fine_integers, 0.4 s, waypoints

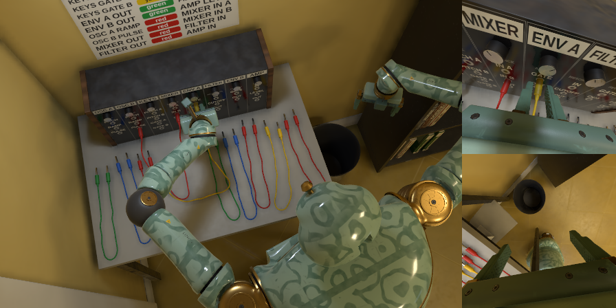R 414 -434 924, 0 -1 -100, -66 -75 1, 110. L 671 90 983, 75 -18 -63, -22 -98 2, 23. Base. Camera 20 225 2227, 34 -12 -93, -46 -89 -6
41421,-43446,92424,29318,-11096,-9,11000,67143,9049,98273,27261,-2911,12912,2347,0,0,0

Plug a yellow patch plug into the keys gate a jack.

41398,-43433,92434,29317,-11094,-6,11000,62067,11422,100642,27376,-2513,12896,2347,-2,0,1
